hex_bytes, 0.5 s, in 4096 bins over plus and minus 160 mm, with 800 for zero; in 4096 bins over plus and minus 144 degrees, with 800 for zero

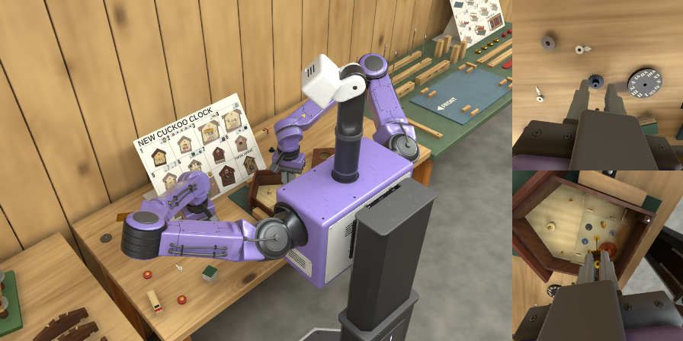R 55 1064 1192, 0 100 -1, 94 -1 -35, 11. L -224 1136 1054, 0 100 0, 89 0 46, 27. Base. Camera 2031, -3 64 77, 100 5 0

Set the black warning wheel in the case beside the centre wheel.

802801864807803800FFF7DF7F28F4800800800B79800800800
